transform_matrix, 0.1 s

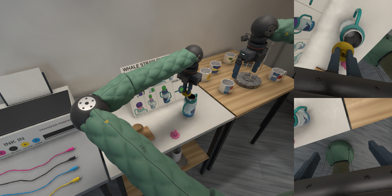R 600 -202 295, 0 0 -100, 0 -100 0, 110. L 707 28 178, -1 0 -100, -89 -45 1, 15. Base. Camera 148 457 744, 70 -26 -67, -37 -93 -3
right matrix: 1.000 -0.001 -0.003 0.600 -0.001 -1.000 0.000 -0.202 -0.003 0.000 -1.000 0.295; gripper: 0.110
left matrix: 0.451 -0.893 -0.006 0.707 -0.893 -0.451 0.000 0.028 -0.003 0.006 -1.000 0.178; gripper: 0.015
base: 0.000 0.000 0.000

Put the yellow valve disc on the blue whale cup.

right matrix: 1.000 -0.001 -0.002 0.600 -0.001 -1.000 -0.001 -0.203 -0.002 0.001 -1.000 0.296
left matrix: 0.450 -0.893 -0.005 0.700 -0.893 -0.450 -0.005 -0.003 0.002 0.007 -1.000 0.177; gripper: 0.011
